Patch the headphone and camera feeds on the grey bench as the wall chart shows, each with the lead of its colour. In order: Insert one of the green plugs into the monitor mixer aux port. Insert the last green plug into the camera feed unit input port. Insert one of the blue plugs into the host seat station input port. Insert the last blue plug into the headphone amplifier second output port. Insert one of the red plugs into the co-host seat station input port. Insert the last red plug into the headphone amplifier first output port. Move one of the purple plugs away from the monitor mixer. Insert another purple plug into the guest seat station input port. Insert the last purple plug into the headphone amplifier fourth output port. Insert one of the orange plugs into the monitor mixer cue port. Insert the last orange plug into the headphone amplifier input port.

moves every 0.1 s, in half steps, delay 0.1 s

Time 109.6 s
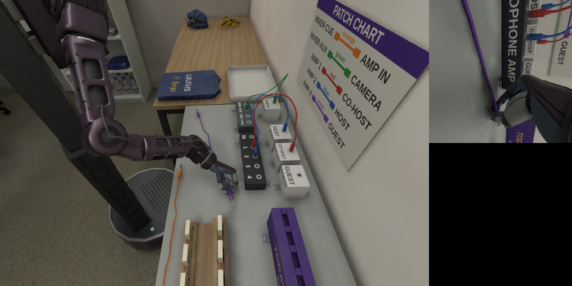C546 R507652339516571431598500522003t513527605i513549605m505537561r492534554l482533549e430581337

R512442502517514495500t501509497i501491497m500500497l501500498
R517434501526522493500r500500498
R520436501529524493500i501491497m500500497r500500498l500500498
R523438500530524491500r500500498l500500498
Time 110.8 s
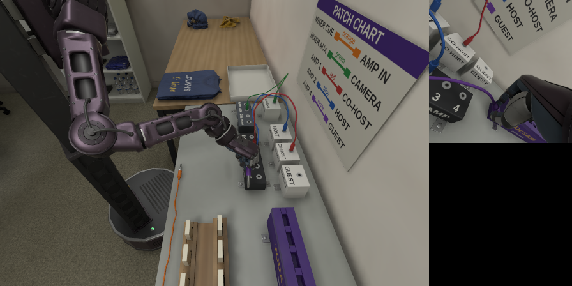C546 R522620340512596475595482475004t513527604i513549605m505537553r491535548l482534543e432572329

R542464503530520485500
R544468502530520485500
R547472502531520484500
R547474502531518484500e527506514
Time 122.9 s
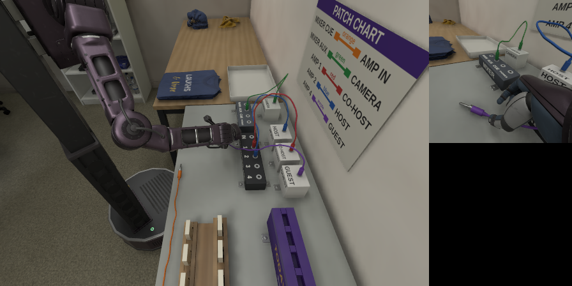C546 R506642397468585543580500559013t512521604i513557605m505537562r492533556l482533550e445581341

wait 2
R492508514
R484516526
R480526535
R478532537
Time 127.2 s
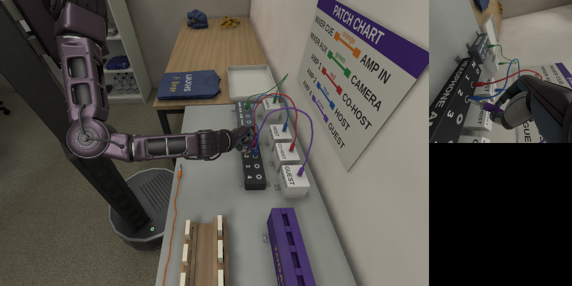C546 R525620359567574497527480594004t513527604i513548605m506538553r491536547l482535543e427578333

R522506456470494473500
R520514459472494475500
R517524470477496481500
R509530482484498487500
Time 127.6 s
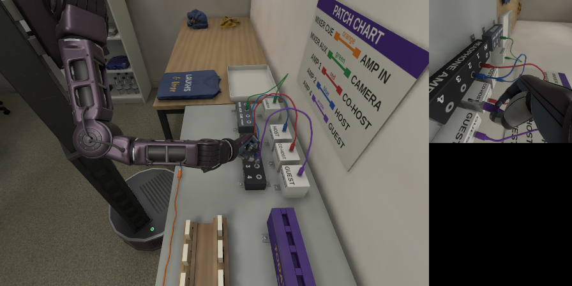C546 R530621350580558487520494598004t513527604i513548605m506538553r491536547l482535543e427582337

R505522494
hold
hold
hold
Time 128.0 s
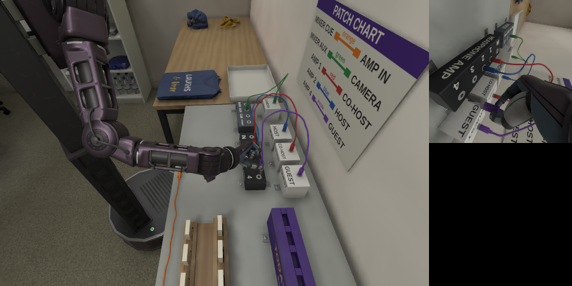C546 R532625347583553485519499598004t513527604i513548605m506538553r491536547l482535543e429585340

hold
R499500502
hold
hold
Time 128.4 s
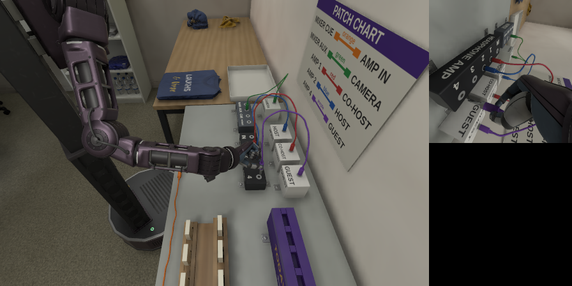C546 R532625347583553484519499598004t513527604i513548605m506538553r491536547l482535543e429585340

R500506503500500503500
R500514503501500506500
R500518503501500506500
R500518503502500504500
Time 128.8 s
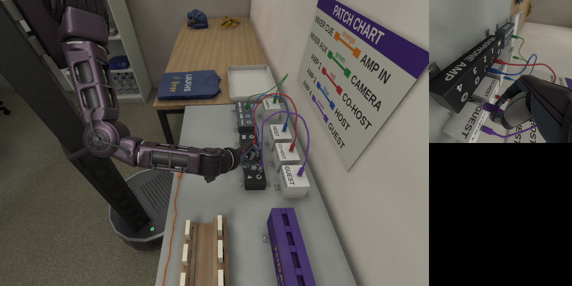C546 R532627347582555485519500598004t513527604i513548605m506538553r491536547l482535543e429585340

R500516503
R499512502
R499508502
hold
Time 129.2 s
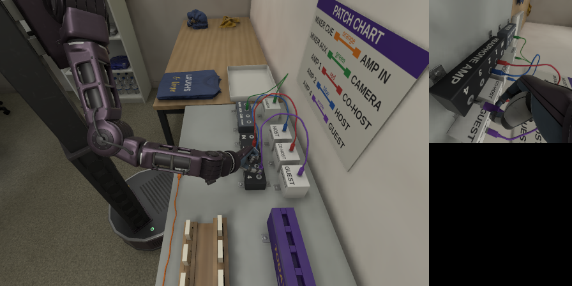C546 R532630347581556485519499598004t514527604i513548605m506538553r491536547l482535543e431586342

hold
R500498503
hold
R500504503t502511497i502491497
R499512502i502490496
R500520503
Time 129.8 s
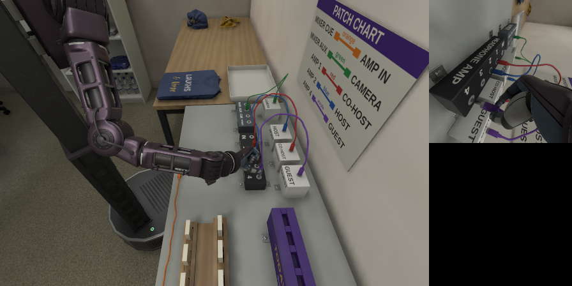C546 R532631347581556485519499598004t514527604i513548605m506538553r491536547l482535543e431586342

R500524503
R500522503t503514496i502488495
Rt503516495i502485494
R499508502500500503500t504518494i503483493
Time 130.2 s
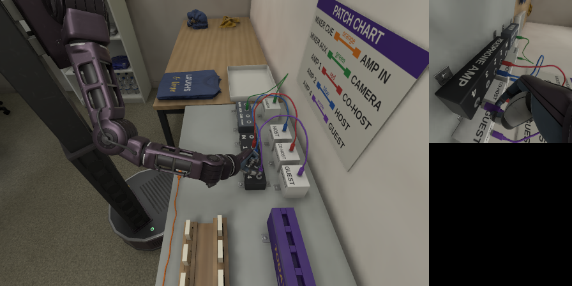C546 R532634347582556485519499598004t513527604i514548605m506538553r491536547l482535543e432587344

Rt505520492i504481491
Rt505522491i504478490
Rt506523490i504477488
Ri505477489
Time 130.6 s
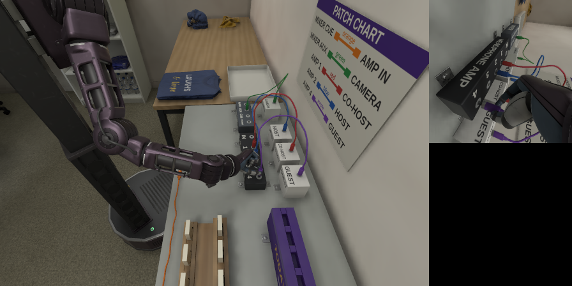C546 R532635347581556485519499598003t512528604i513548605m506538552r491536547l482535543e433587344

R500504500499500504500t504515495i503484494e505492491
R502494501500500510500t501503499i501496499e507480475
R502484501501500518500t500498500i500501500
R503478500501500524500t499497500i499502500
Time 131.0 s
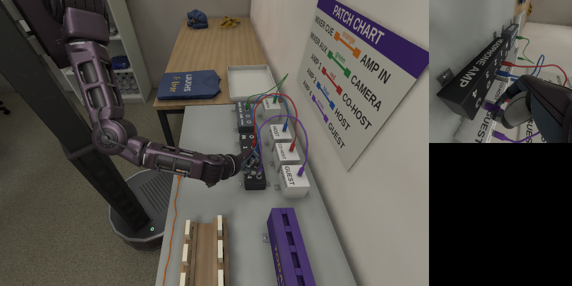C546 R532634347580558485519499598003t513528604i514549605m506538552r491536547l482535543e433585342

R503476500502500522500
R499484502502500514500
Rt499500500i500501499m500500501r500500501l500500501
Rt500500501i500502499m500499504r500500503
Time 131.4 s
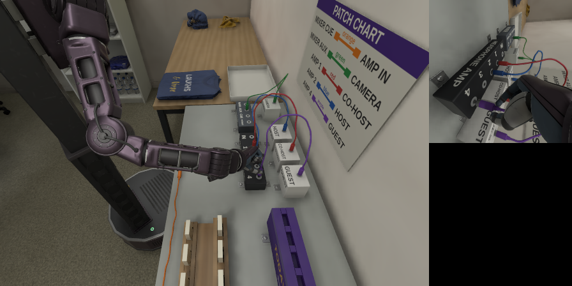C546 R532631347571569486519501598007t512525604i513551605m506538552r491536547l482535543e436579336

Ri500502500m500499503r500499503l501498504
Rm500499506r500498505l500499503
Rt501505500i500498501m499500507r500498506l501498505
R500498503501500506500t501507499i500496500
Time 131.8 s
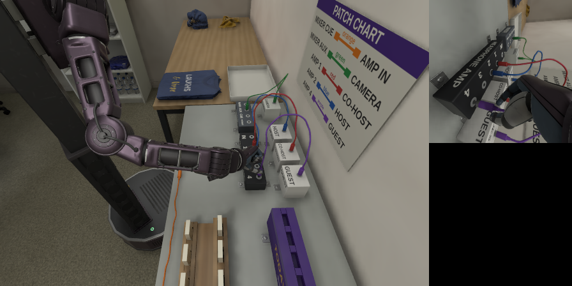C546 R532631347571569486519501598007t512525605i513553605m506537556r491535551l482533546e436579335

R503498503502500510500t500506500i500495500
R503498503503500512500t500505500i500494500m500500501l500500501
R503496503503500512500t500502500
R502498501502500514500t500503499i500497499
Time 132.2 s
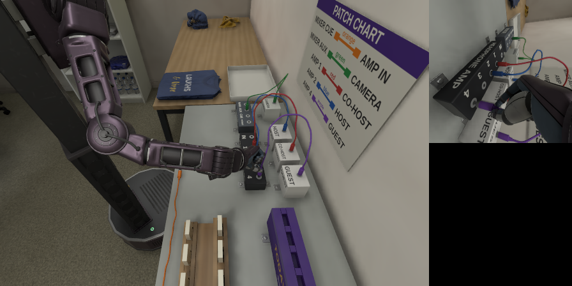C546 R532631347567573487519500598000t513531605i513549606m505537562r491533555l482532550e438577334

R502498501501500511500t501511497i502490497m500500499r500501499l500501499
R502506501501500508500t501517494i503484494m500500497r500500498l501500498
R503514503t502519493i504482493r500500497l501500498
R503524503i503482492m500500497l501501498
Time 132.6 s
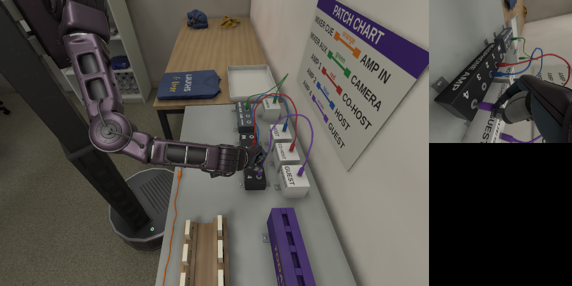C546 R532631347561578488519500598000t513533605i514547606m505537561r491534554l482533549e441575333

R504530501m500500497r500500498l501500498
R504536501r500500498l500500498
R506534502m500500497r500500498l500500498
R504528501
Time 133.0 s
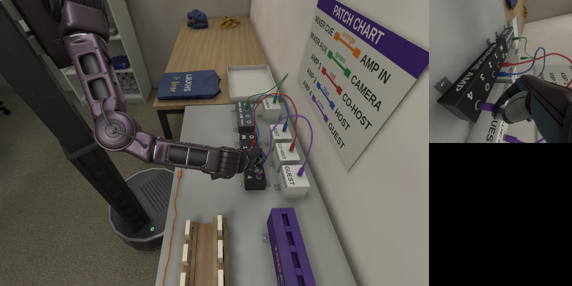C546 R532634347561578488518500598000t511532605i513546605m505537558r491534552l482533546e442577336

Rm500500498r500501498l500501498
Rm500500498r500501498
hold
hold
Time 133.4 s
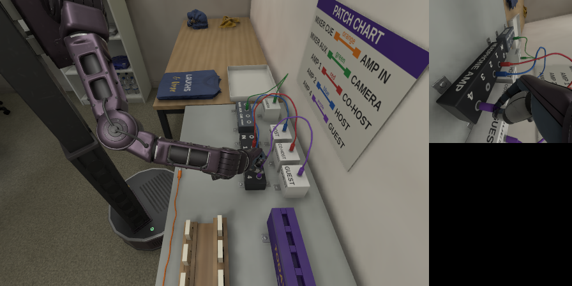C546 R533634347562578489518500598000t510532605i514545605m505537555r492534549l482534544e443577337

Rm500501498r500501499l500501499
hold
Rt504517494i502487495r500501499
R497516497t504514495i502490496r500501499
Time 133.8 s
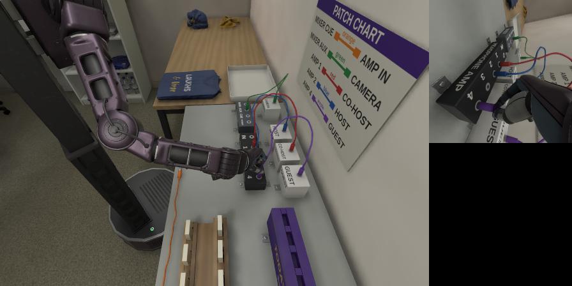C546 R533634347562578489518500598000t510532605i514544605m505538553r492535548l482535543e443577337

R497508497t504512496i502492497
R496500499t504511497i501493498
R494492501t504509497i501493498m500500501
R494492501i501493498m500499501r500500501l501500501
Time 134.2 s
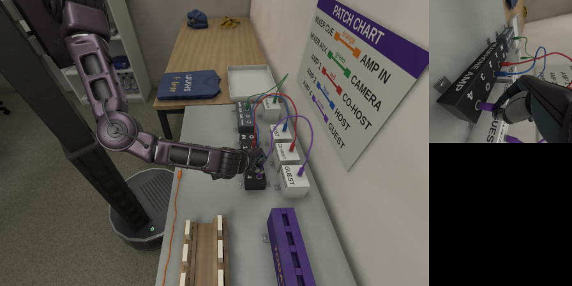C546 R533634347561579489518500598000t510532605i514546605m505538553r492536547l482535543e442577335

Rt502508498i501493498m500499502
Rt502507498i501494498r500499502
Rm500500502l500499501
Rl500499502
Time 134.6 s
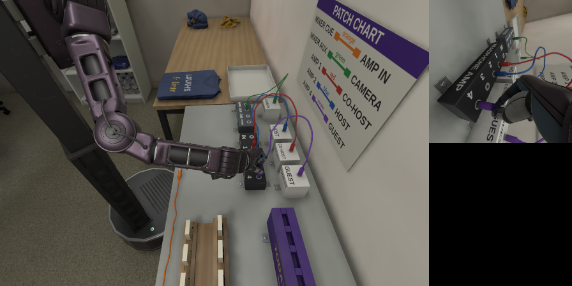C546 R533633347560579488519501598000t512532605i513547606m505537554r492536548l482535544e441576335

Rr500500501
Rm500500501
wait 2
R477486507502500501500t502506498i501494498m500500501r500500501
R454476509503502503500t501499500i500501500m500500502r500500502l500500501
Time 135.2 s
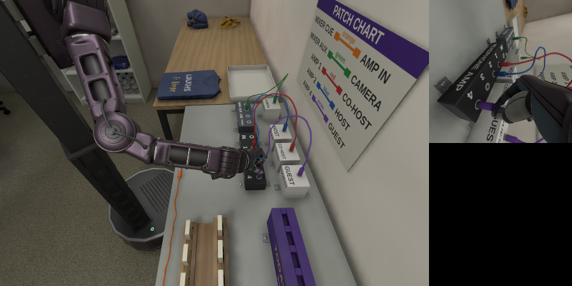C546 R533633347560579488519501598000t512532605i514547606m505537556r492535550l482534546e441576335

R438470510511510509500t501488500i499512500m500499504r500499504
R437470508519516515500t500478500i499522500m500500504r500499504l500500501
R445474505525522520500m500499503r500499503l500500501
R449478503527524521500m500500502l500500501
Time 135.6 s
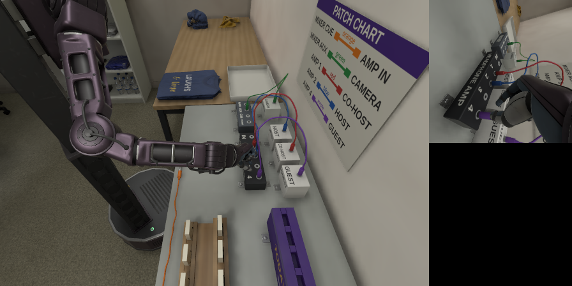C546 R522628348555583490525495597011t512523605i513557606m505537560r492534554l482534547e431573329

R449482500527524521500r500500501l500500501e458480482
R447486499524522522500l500500501
R447488499524524522500l501499503
R447492499522524520500
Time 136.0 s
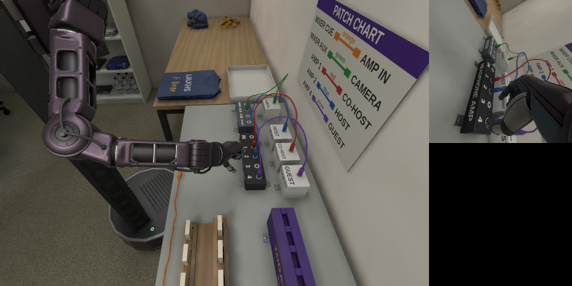C546 R511625348541591498542483589027t512512604i513567605m505537562r492534555l482534548e422569325

R446496497522526520500
R447500496522526520500e453500504
R445502495524526522500e452510512
R445504495524526522500e450518521
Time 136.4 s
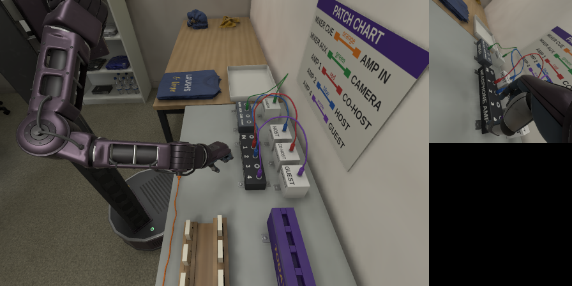C546 R500624347528596506560477577028t512512604i513567605m505537562r492534555l482533550e413567325

R445508495521526522500e452520525
R447510496519526521500e453522529
R447512496519526521500e454522532
R447514496519528521500
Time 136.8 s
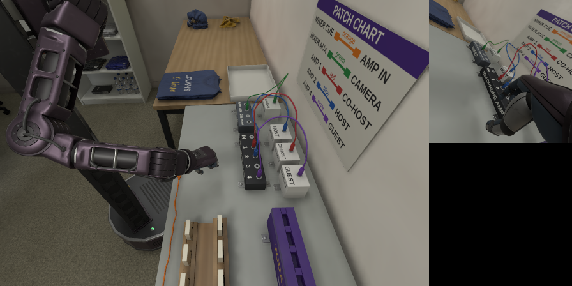C546 R488625346516597517576477561028t512512604i513567605m505537562r492534555l482533550e402571329

R445518495522528520500
R445520495522528520500
R445522495521528519500
R447524496518530519500
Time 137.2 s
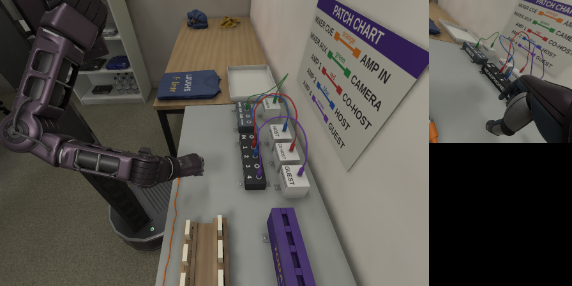C546 R477629345507595530589481542028t512512604i513567605m505537562r492534555l482533550e393572334

R448526497518530519500
R449528500519530518500
R452532502519530518500
R458534507519530518500
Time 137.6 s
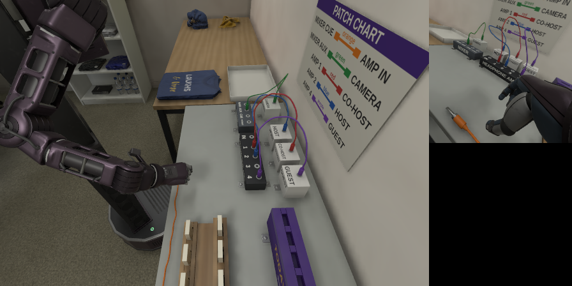C546 R466634344502591542597489520028t512512604i513567605m505537562r492534555l482533550e386572338

R470536515517528517500
R482534519514522511500
R493522515508512506500
hold
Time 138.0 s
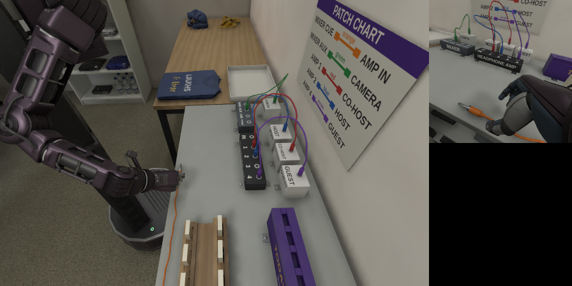C546 R460641346501585552600498500028t512512604i513567605m505537562r492534555l482533550e382574343

R500500503499502502500
hold
hold
hold
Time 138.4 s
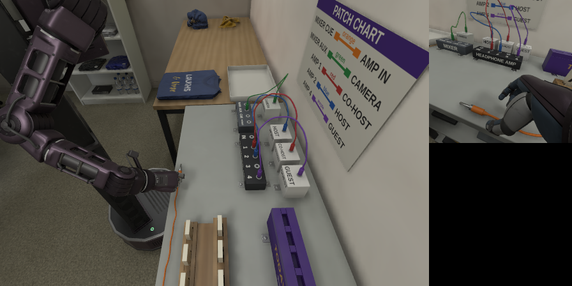C546 R459642347502585553600500497028t512512604i513567605m505537562r492534555l482533550e381574344

R503506515t501505500i500495500
R506516528500498500500
R509526540t500505500i500495500
R509532540500498500500t500504500i500496500
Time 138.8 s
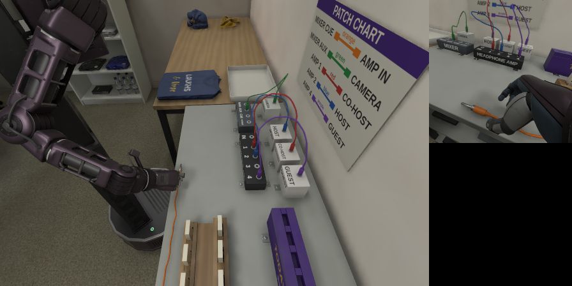C546 R460643349501585553600500498023t513515604i513563605m505537562r492534555l482533550e382575345

R508534532500498500500t500504500i500496500
R505532519t500504500i500496500
R502528510t500504500i500496500
R501520506t500504500i500496500
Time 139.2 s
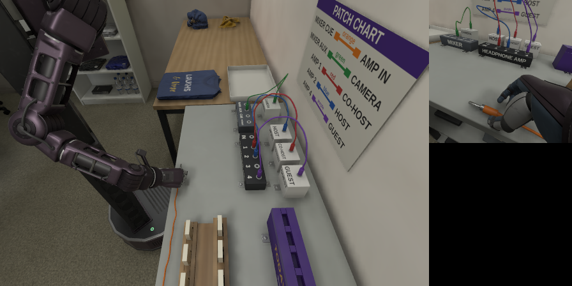C546 R461650355501585553600500499016t513519604i513559605m505537562r492534555l482533550e384579348

Rt500504500i500496500
Rt500504500i500496500
R499500502t500504500i500496500
Rt500504500i500496500
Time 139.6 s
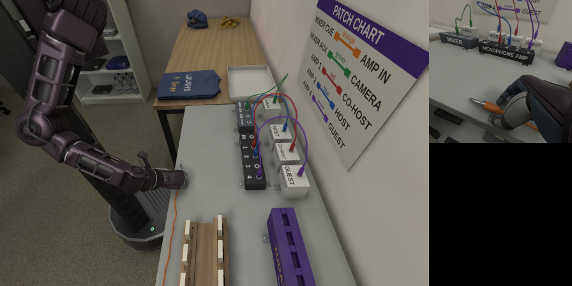C546 R461653356501585553600500499009t513524605i513554605m505537562r492534555l482533550e385581349

Rt499504500i500495500
Rt499505500i500495500
Rt499502499i500498499
Rt501510496i502491496m500500499r500500499l500500499
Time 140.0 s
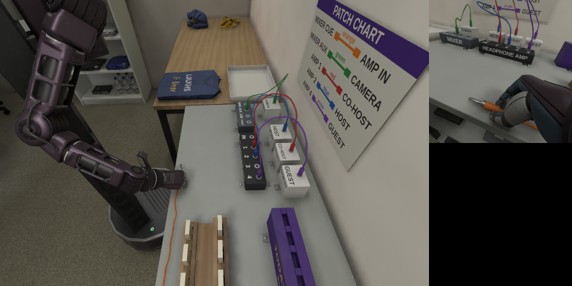C546 R461653356501585553600500499004t513527605i513551606m505537562r492534555l482533550e385581349

Rt501518493i503483493m500500497r500500497l500500498
R503488505498498499500t501515495i502487495
R504470508t500508498i501492498m500500497l501500498
R506460518492490494500t501508498m500500497r500500498l501500498
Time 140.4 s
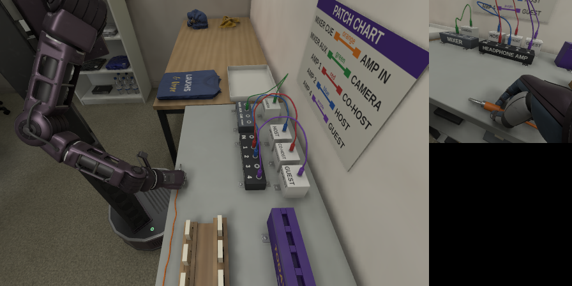C546 R461652356501585553600500499002t513528604i513549605m505537560r492534553l482533549e385580348

R510458529486480486500r500500498
R515462542482474481500t501509497m500500497r500500498l500500498
R517470549481472479500
R519478553480472477500m500500498r500500498l500500498
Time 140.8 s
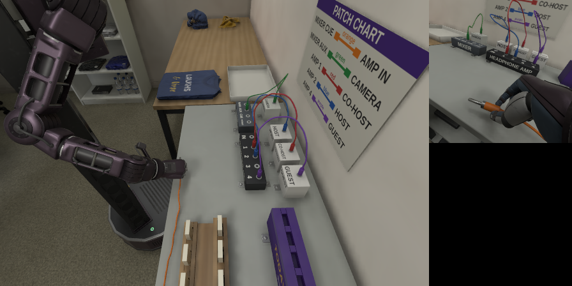C546 R463644360502589546599492511003t513528604i513550605m505537557r492534551l483533546e382578347

R519482553480472477500m500500498r500500498
R520484555480472477500
R520484555480474477500
R522486559479474475500m500501498r499501499l500501499
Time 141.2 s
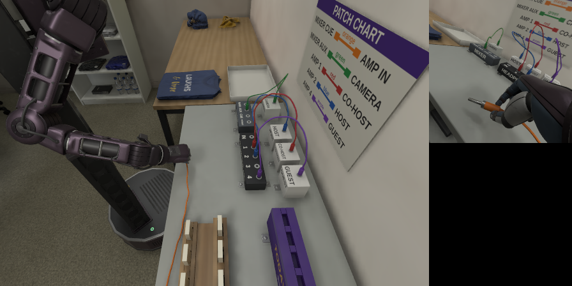C546 R467641370509594534593480532003t513528604i513550605m505537554r492534549l483533545e382579349

R522486559479474475500
R525486558479474475500e518510497
R526488560479474475500e528504481
R529486559480474474500e536504475
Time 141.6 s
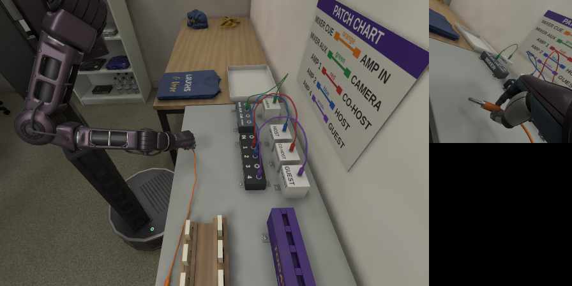C546 R472638381520595522580471552003t513528604i513550605m505538552r491534548l482534544e384581350

R531486561480476474500t502509498r500501499l500501499e539508480
R536484560480476474500e542514485
R539484560480476474500e547518492
R545482556478478472500e551520497
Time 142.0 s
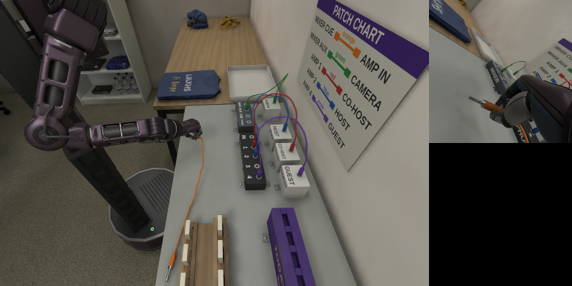C546 R479635392534593513564466569004t514528605i513550605m505538552r491535547l482535543e392583347

R550480553477480471500e552524508
R556480552477480471500e552530521
R561480552476480473500
R566482553476482473500
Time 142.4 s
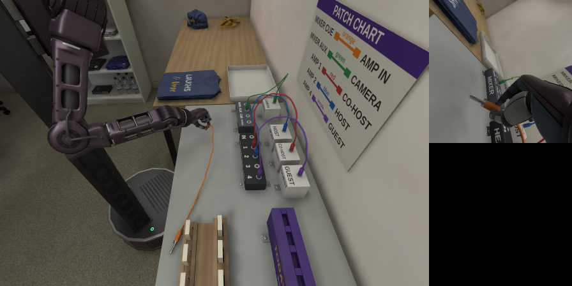C546 R489631403550586506546467582004t514528605i513550605m505538552r492535547l482535543e401588348

R570480551474482472500
R573480553474484472500
R578478553474486472500t499509497r500501499
R584480555473488473500t499510496i501491496
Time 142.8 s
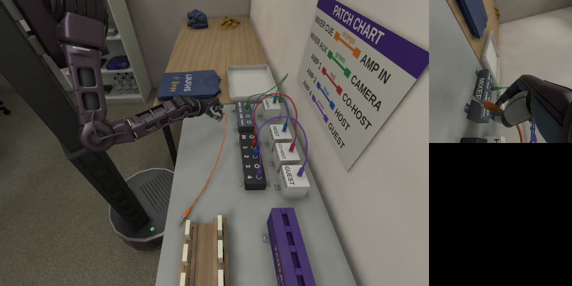C546 R504627413566575499529476592004t514528605i513550605m505538552r492535547l482535543e414594355

R589480559470490473500t500512496i502489496r500501500
R589484559469494475500t500514495i502487495e576518571
R586488556471496479500t501516494i503485494e572514576
R568502547477498484500t501518493i503483493
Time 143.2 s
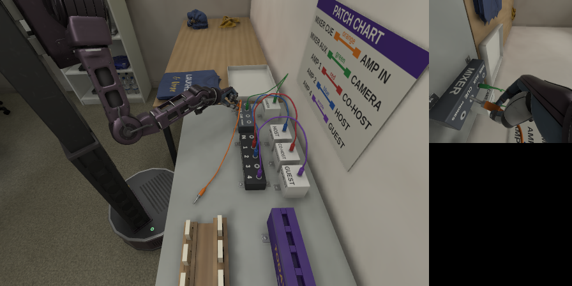C546 R522623423579561490520490598003t514528604i513549605m506538552r492536547l482535543e430599367

R543518532486498492500t501519492i503481491
R522520518
R508510506498500499500
R499502502t503512496i497487495
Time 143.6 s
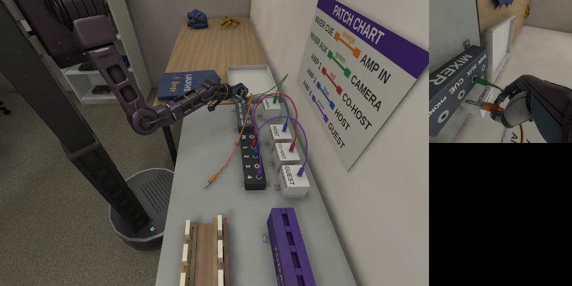C546 R533625430583553485518500598001t512529604i519549605m505538552r492536547l482535543e439600376

Rt506506499i494492497
Rt508506499i496492497
Ri500492497
Rt503509497i501493498
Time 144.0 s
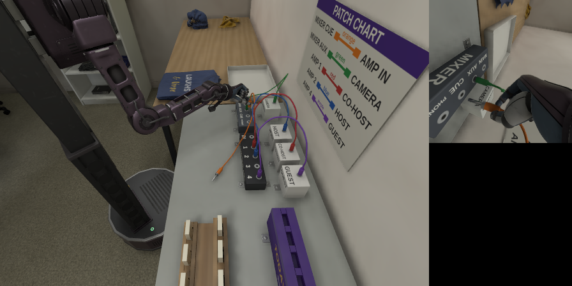C546 R533625430583553484518500598004t514528604i513549605m506538552r492536547l482535543e439600377

hold
Rt499509497
hold
hold
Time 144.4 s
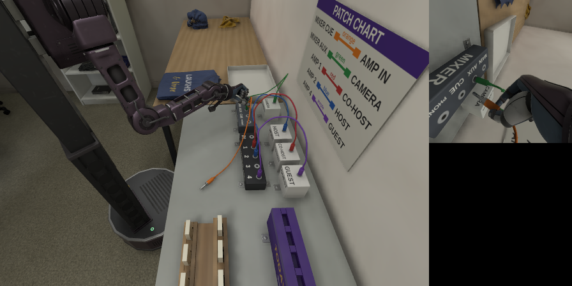C546 R533625430583553484518500598003t517528604i513550605m506538552r492536547l482535543e439600377

Rt498508498i501491497
hold
hold
hold
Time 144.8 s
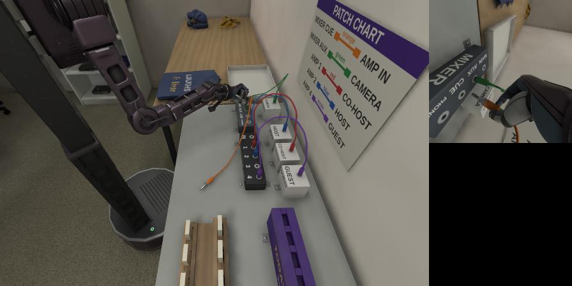C546 R533625430583553484518500598003t515528604i513550605m506538552r492536547l482535543e439600377

hold
R499500502
R499506502492500501500
R496514502484500500500
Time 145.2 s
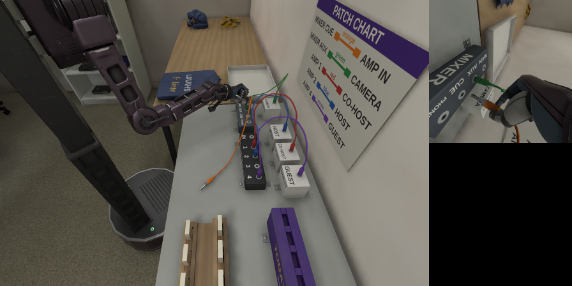C546 R533625430583553484518500598003t515528604i513550605m506538552r492536547l482535543e439600377

R495520503482500501500
R497520503483500502500
R499518502489500501500
R499514502494500501500
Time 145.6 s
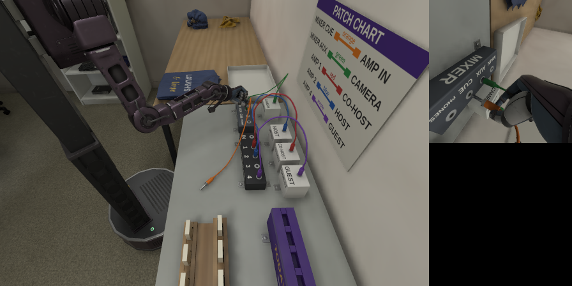C546 R533629430583552479518511598003t515528604i513550605m506538552r492536547l482535543e439600379

hold
R499502502t498508497
hold
hold
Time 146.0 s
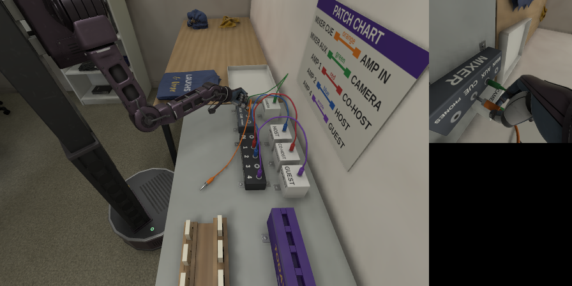C546 R533631430583551477518514597003t514528604i513550605m506538552r492536547l482535543e439600380

hold
R499508502t499509497i502489496
R499518502t499510497
R499524502
